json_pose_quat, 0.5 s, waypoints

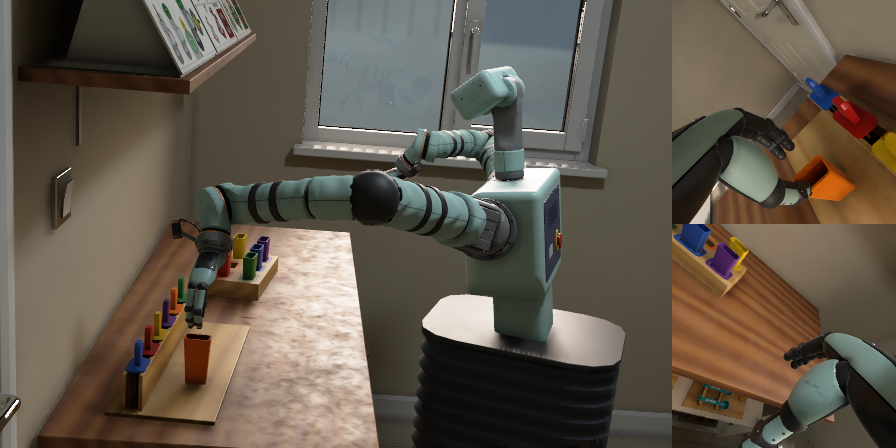R 407 -229 165, 0 0 -100, 100 0 0, 81, tips 13 -10 103, 18 89 104, 3 90 105. L 460 603 130, 0 0 -100, 32 -95 0, 34, tips 13 -16 104, 20 -63 105, 6 -63 105. Base. Camera -235 1847 691, 33 -91 -26, -93 -36 8
{"right": {"position": [0.407, -0.229, 0.165], "rotation": [0.001, -0.707, -0.707, 0.001], "gripper": 0.081, "thumb": [0.013, -0.010, 0.103], "index": [0.018, 0.089, 0.104], "middle": [0.003, 0.090, 0.105]}, "left": {"position": [0.460, 0.603, 0.130], "rotation": [0.001, -0.986, -0.165, -0.002], "gripper": 0.034, "thumb": [0.013, -0.016, 0.104], "index": [0.020, -0.063, 0.105], "middle": [0.006, -0.063, 0.105]}, "base": [0.000, 0.000, 0.000]}

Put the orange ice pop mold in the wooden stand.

{"right": {"rotation": [0.001, -0.707, -0.707, 0.000]}, "left": {"position": [0.460, 0.603, 0.088], "rotation": [0.001, -0.986, -0.169, -0.002], "thumb": [0.013, -0.018, 0.104], "index": [0.020, -0.062, 0.105], "middle": [0.006, -0.061, 0.105]}}
